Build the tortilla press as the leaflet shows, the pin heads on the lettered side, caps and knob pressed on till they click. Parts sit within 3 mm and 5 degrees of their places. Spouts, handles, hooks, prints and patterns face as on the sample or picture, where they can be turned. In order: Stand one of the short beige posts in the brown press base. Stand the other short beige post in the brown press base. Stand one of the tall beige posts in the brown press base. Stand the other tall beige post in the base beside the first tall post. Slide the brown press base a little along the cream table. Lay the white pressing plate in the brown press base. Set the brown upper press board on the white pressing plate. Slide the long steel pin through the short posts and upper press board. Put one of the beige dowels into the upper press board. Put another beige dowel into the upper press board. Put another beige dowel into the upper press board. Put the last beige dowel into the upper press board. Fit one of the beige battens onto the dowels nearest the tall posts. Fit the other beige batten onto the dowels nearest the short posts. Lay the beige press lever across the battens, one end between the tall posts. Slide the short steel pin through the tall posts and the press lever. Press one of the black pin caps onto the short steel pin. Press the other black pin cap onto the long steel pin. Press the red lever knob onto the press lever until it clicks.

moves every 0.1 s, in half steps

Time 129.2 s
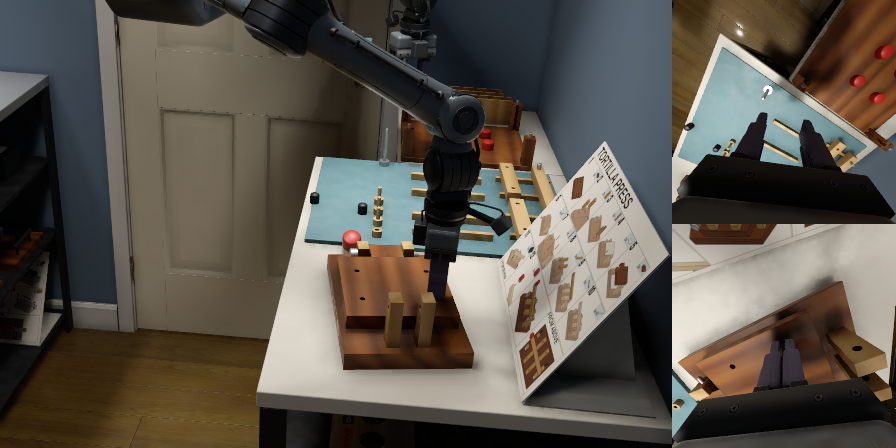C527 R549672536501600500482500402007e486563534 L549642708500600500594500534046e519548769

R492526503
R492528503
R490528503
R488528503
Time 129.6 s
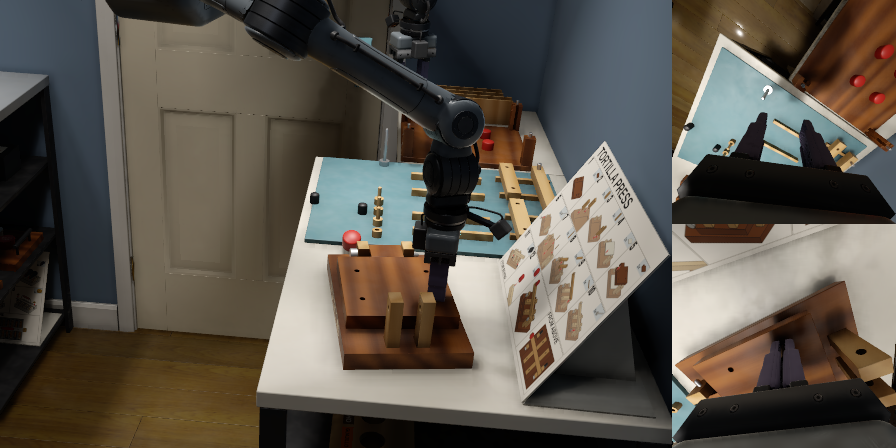C527 R549674536501600500482500402007e486565535 L549642708500600500594500534046e519548769

R486530505
R486532505
R496502502500500500500
R496502500500500500500
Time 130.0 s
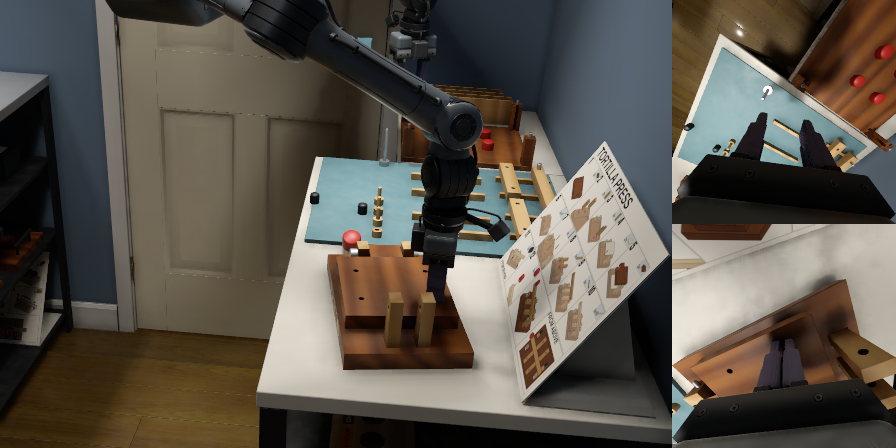C527 R549675536501600500482500402007e486565535 L549642708500600500594500534046e519548769

hold
hold
hold
hold
R500502500500500502500
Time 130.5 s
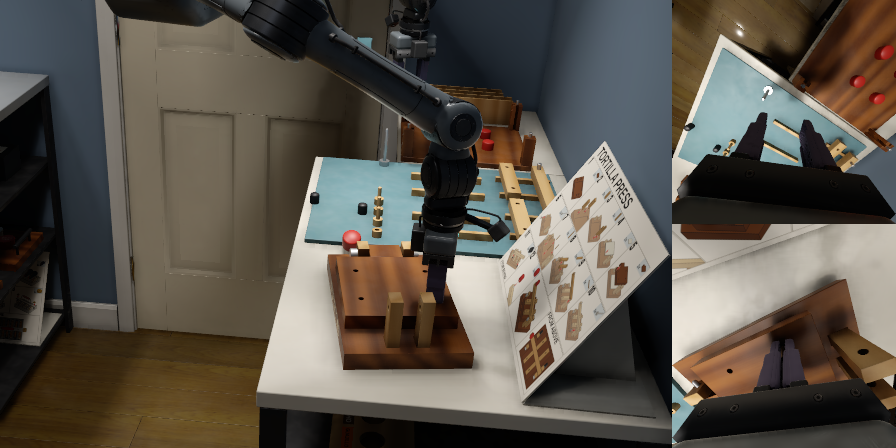C527 R549675536501600500482500402007e486565535 L549642708500600500594500534046e519548769

R502500500
R506498500
hold
R504498500500500500517
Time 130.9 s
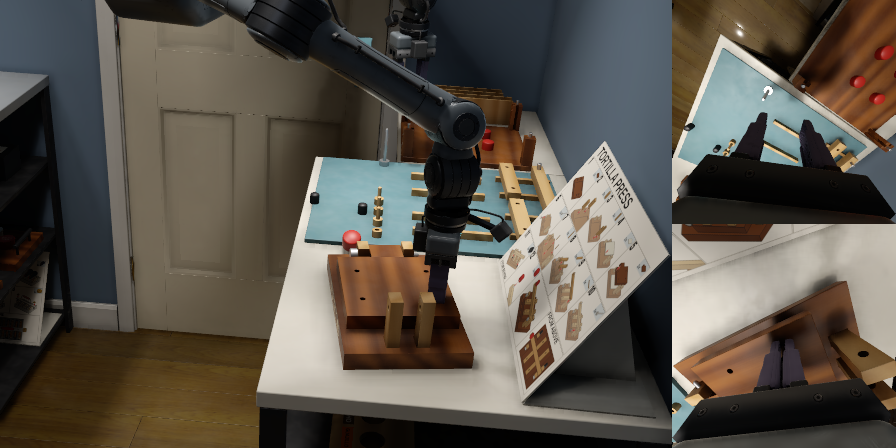C527 R550675536500600500482500402007e487565536 L549642708500600500594500534046e519548769

hold
hold
hold
hold
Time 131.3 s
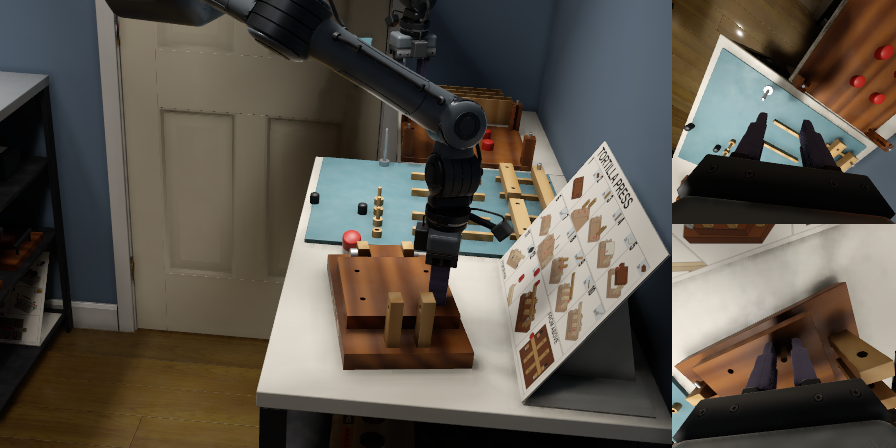C527 R550674536500600500482500402024e487565536 L549642708500600500594500534046e519548769

hold
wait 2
R500482500
R500464502
R499446508
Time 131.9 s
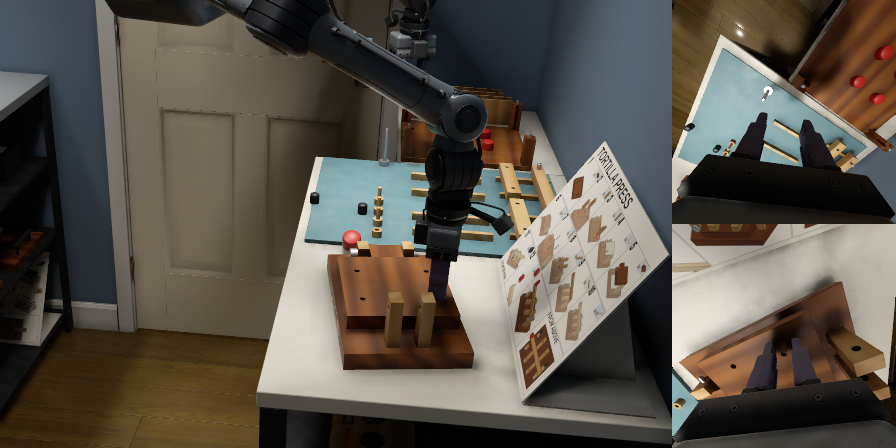C527 R550672536500600500482500402024e486563535 L549642708500600500594500534046e519548769

R496438522
R488456553500502500500
R482480586500504500503
R477496604500506500500
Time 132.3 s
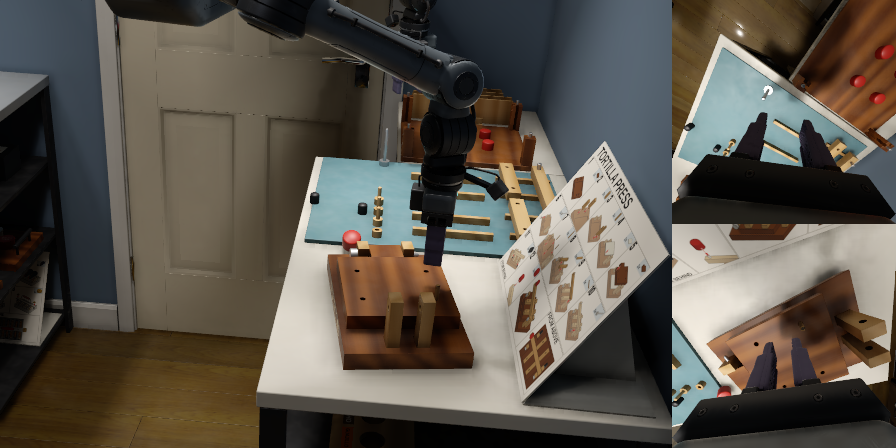C527 R547661547500600500480500402024e484557531 L549642708500600500594500534046e519548769

R477498604500506502500
R477500604502506502500
R478500606502506500500e522502522
R478500606500504500500
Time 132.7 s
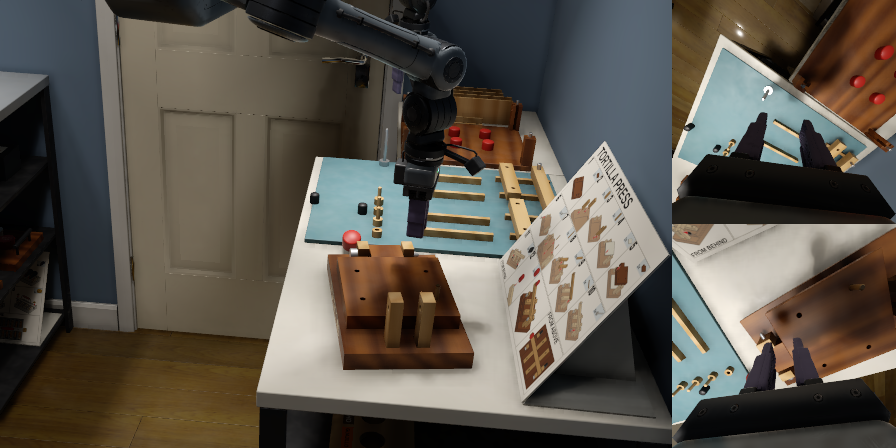C527 R542661571500600500476500403027e487558535 L549642708500600500594500534046e519548769

R479500604500504500500
R477500604500506500500
R477500604
R477500604502504502500
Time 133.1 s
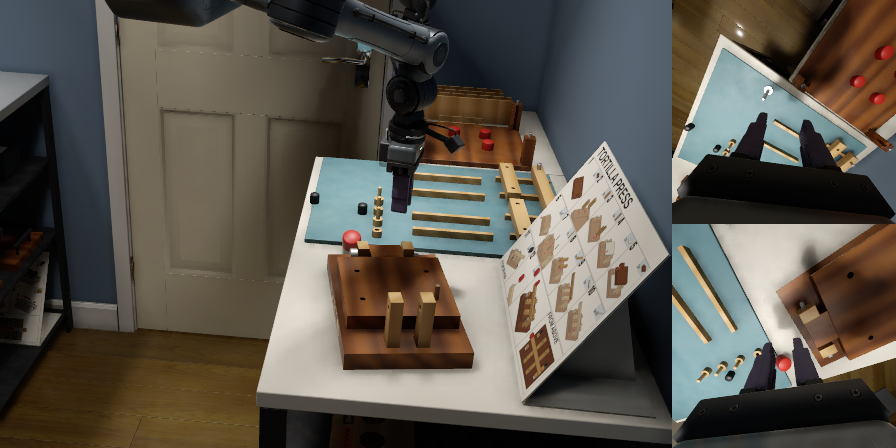C527 R537661594500600500473500404027e494561544 L549642708500600500594500534046e519548769

R477498604502506500500
R477500604500506500500
R477504602500504500500
R484520581500504500500e524514558
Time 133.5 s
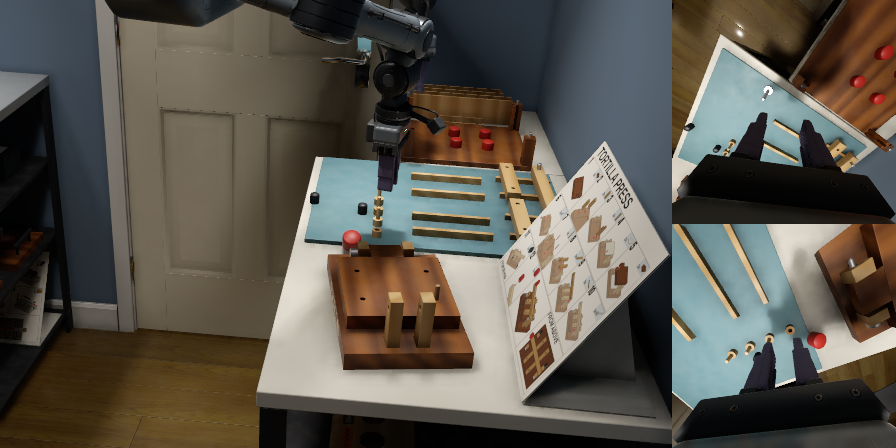C527 R533661617500600500469500405027e501564557 L549642708500600500594500534046e519548769

R488536557
R494540529
R497536508
R500522500
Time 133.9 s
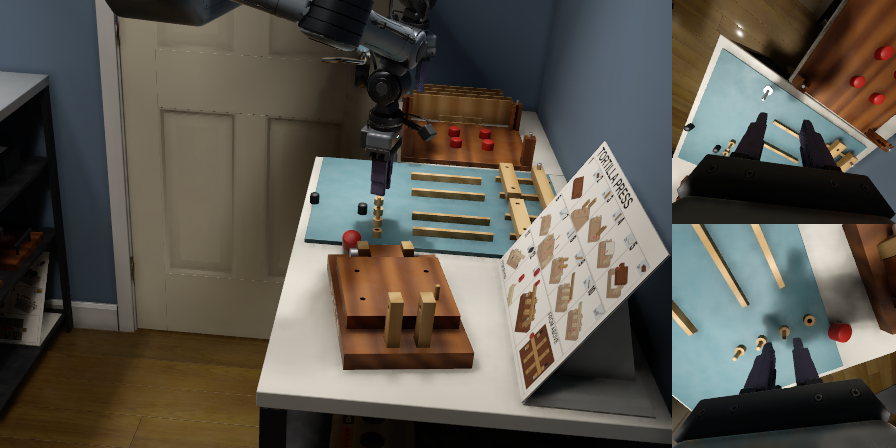C527 R531669625500600500468500405027e503569564 L549642708500600500594500534046e519548769

hold
hold
hold
R500512498
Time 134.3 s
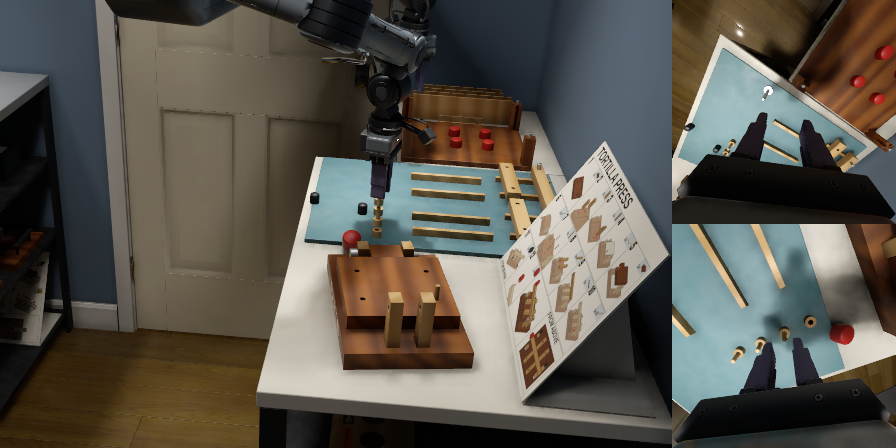C527 R531670625500600500468500405027e503570565 L549642708500600500594500534046e519548769

R500526498
R498542498
R500550498
R500544498
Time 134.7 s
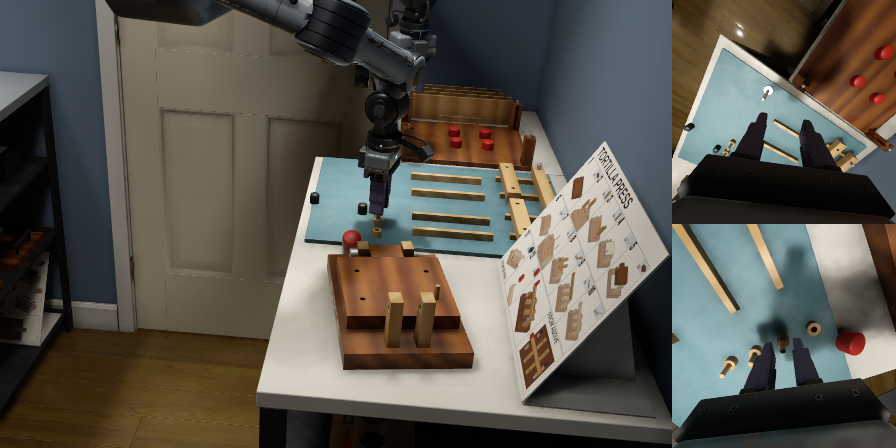C527 R531679624500600500468500405027e502575566 L549642708500600500594500534046e519548769

R500530500
R500516500
R500506500
hold
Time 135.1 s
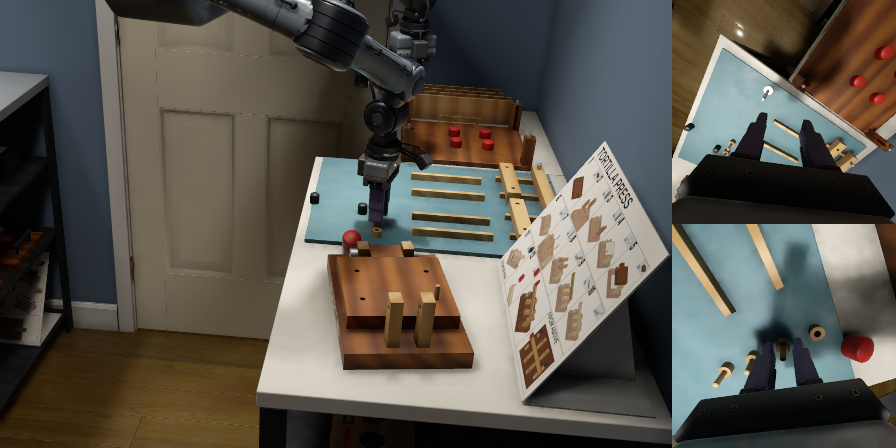C527 R531682624500600500468500405027e502577567 L549642708500600500594500534046e519548769

R500500500500502500473
hold
R500500500500500500500
hold
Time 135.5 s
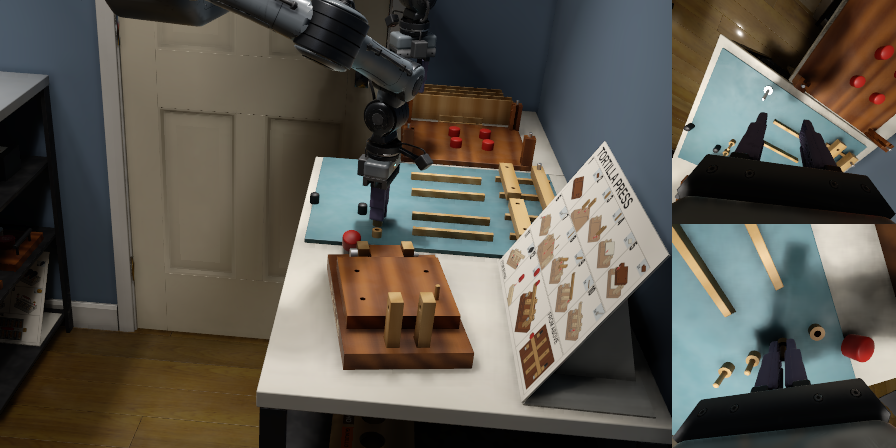C527 R531683624500600500467500406010e502577567 L549642708500600500594500534046e519548769

hold
hold
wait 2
R500482500
R500464496
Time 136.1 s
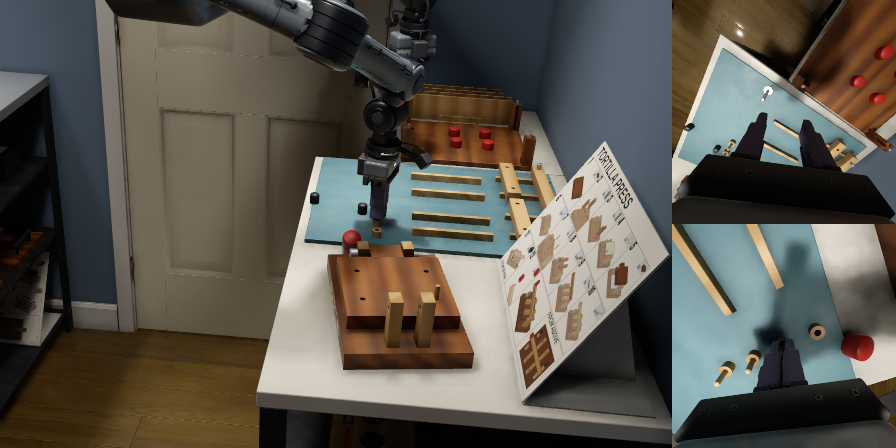C527 R531681624500600500467500406007e502576567 L549642708500600500594500534046e519548769

R499448484
R496440466
R493454434500502502500
R489476409500504502500
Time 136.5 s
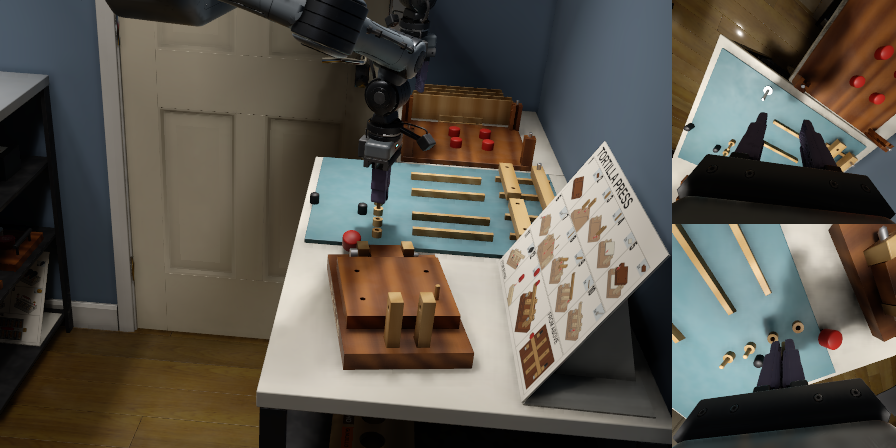C527 R530670616500600500467500406007e500569557 L549642708500600500594500534046e519548769

R487486397500504500500e460474417
R488486395
R488486395500504500500
R486486393
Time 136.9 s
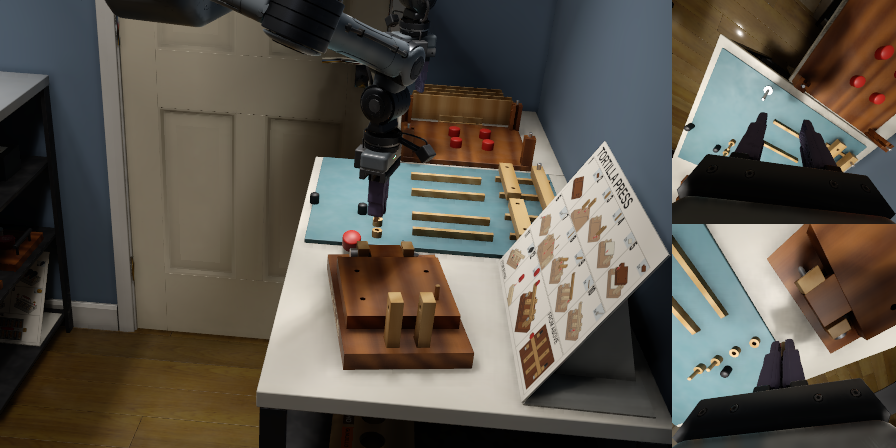C527 R527666593500600500464500407007e490564539 L549642708500600500594500534046e519548769

R486488395500504500500
R488488395
R488486395500502502500e442478448
R488486395500504502500e443478454
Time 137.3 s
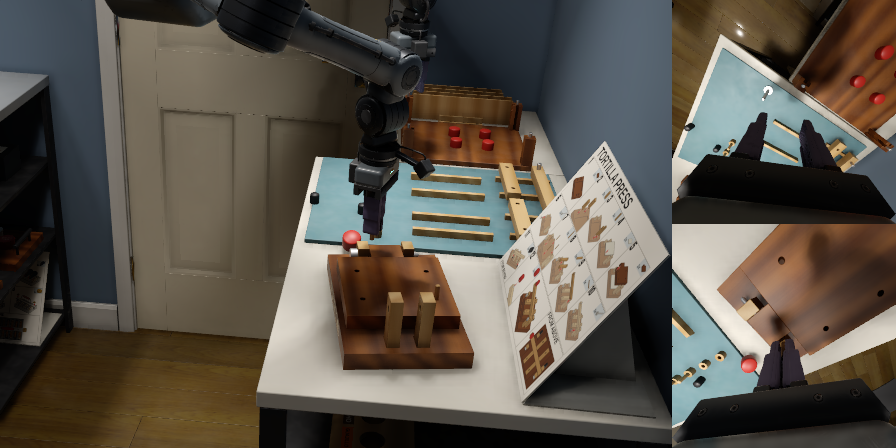C527 R524663569500600501462501408007e476560525 L549642708500600500594500534046e519548769

R488486395498504500500e445480460
R486488395498504500500e445484464
R488486395e446488468
R489490399500504500500e450490474
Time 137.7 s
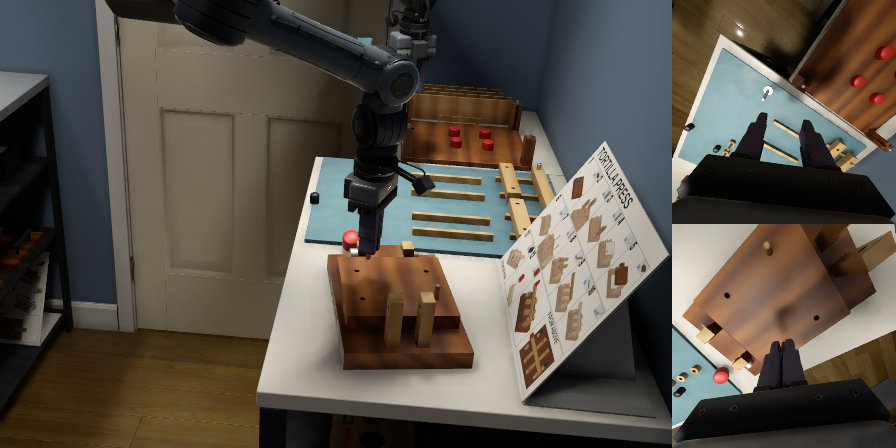C527 R521660546500600500459500409007e464556517 L549642708500600500594500534046e519548769

R490512419e467500484 L500500500
R494534444e488512495
R496542474e502514502
R499536492
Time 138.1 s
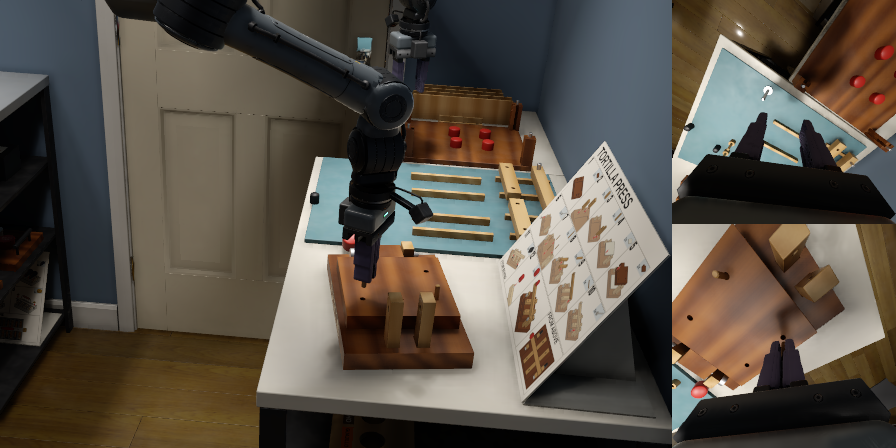C527 R520666533500600500458500409007e460558515 L549642708500600500594500534046e519548769

R500520500
hold
R500500500
hold
hold
